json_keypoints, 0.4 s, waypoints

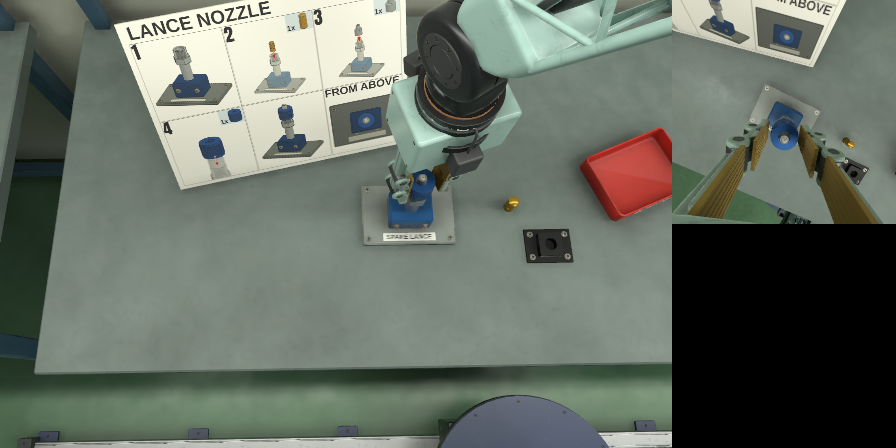R 563 338 161, 0 0 -100, 30 -95 0, 50. Camera 276 473 894, 30 -1 -96, -3 -100 0
{"arm": {"points": [563.2, 337.6, 281.1, 552.8, 371.2, 161.2, 573.8, 304.5, 161.1]}}

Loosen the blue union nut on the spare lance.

{"arm": {"points": [563.6, 337.5, 281.2, 562.9, 372.7, 161.3, 564.6, 302.8, 161.1]}}
